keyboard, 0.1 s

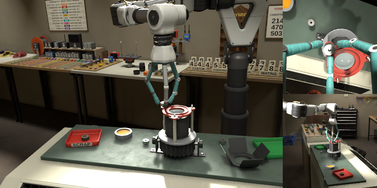R 64 328 870, 0 100 0, 89 0 -46, 33, tips 0 -23 199, 19 12 199, -19 12 199. Base. Camera 1364, -2 32 95, 100 5 0

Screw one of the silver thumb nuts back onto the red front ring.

> a1 f1 w1 q12 x1
